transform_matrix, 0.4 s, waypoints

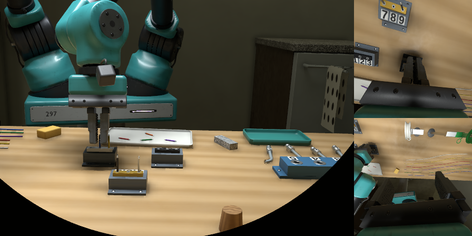R 643 -309 1145, 0 0 -100, 0 -100 0, 94. L 706 -61 873, 26 -4 -97, -16 -99 0, 6. Camera 1346 -107 1067, -93 27 -24, 27 96 3
right matrix: 1.000 0.000 0.000 0.643 0.000 -1.000 0.000 -0.309 0.000 0.000 -1.000 1.145; gripper: 0.094
left matrix: 0.954 -0.157 0.256 0.706 -0.152 -0.988 -0.036 -0.061 0.259 -0.004 -0.966 0.873; gripper: 0.006

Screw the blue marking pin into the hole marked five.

left matrix: 0.964 0.029 0.266 0.706 0.028 -1.000 0.009 -0.058 0.266 -0.002 -0.964 0.873; gripper: 0.008
